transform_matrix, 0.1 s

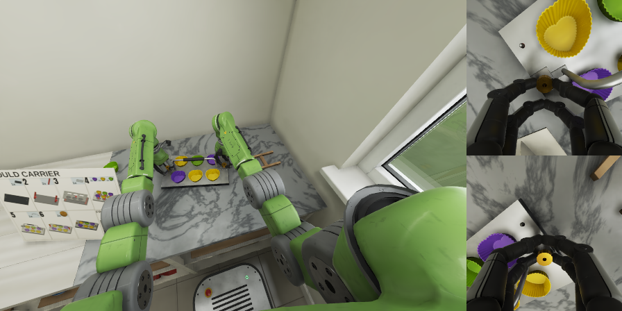R 604 -133 42, 0 0 -100, -72 -69 0, 0, tips 18 -8 142, 18 2 141, -18 18 146, -18 -18 146. L 645 172 41, 0 0 -100, -72 -69 -1, 18, tips 18 17 145, 18 -17 145, -18 -4 142, -18 5 142. Base. Head -17 49. Camera 111 -22 679, 63 -19 -76, -29 -96 0
right matrix: 0.694 -0.720 -0.005 0.604 -0.720 -0.694 0.001 -0.133 -0.004 0.002 -1.000 0.042; gripper: 0.000; thumb: 0.018 -0.008 0.142; index: 0.018 0.002 0.141; middle: -0.018 0.018 0.146; ring: -0.018 -0.018 0.146
left matrix: 0.694 -0.720 0.005 0.645 -0.720 -0.694 0.003 0.172 0.001 -0.006 -1.000 0.041; gripper: 0.018; thumb: 0.018 0.017 0.145; index: 0.018 -0.017 0.145; middle: -0.018 -0.004 0.142; ring: -0.018 0.005 0.142
base: 0.000 0.000 0.000
head: -0.295 0.853

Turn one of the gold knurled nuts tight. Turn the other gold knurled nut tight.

right matrix: 0.283 -0.959 0.000 0.597 -0.959 -0.283 0.001 -0.137 -0.001 0.000 -1.000 0.043; thumb: 0.018 -0.007 0.142; index: 0.018 -0.001 0.139; middle: -0.018 -0.002 0.138; ring: -0.018 0.002 0.138
left matrix: 0.285 -0.958 0.004 0.653 -0.958 -0.285 0.000 0.176 0.001 -0.004 -1.000 0.043; gripper: 0.003; thumb: 0.018 -0.014 0.128; index: 0.018 0.028 0.114; middle: -0.018 0.031 0.115; ring: -0.018 -0.031 0.115
